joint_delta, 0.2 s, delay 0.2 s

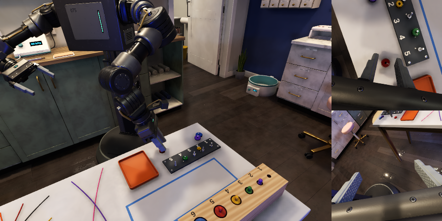R joints 59 38 -57 111 -60 13 -102, 466 -56 212, -9 84 -53, 97 -5 -25, 110. L joints 85 36 -117 67 -81 -9 49, 547 489 37, -11 42 -90, 97 25 0, 35. Torso joints 709. Camera 1010 652 487, -81 -25 -53, -26 97 -6

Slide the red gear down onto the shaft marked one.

R499500499499501499498500 L493482456482542522506500 T501
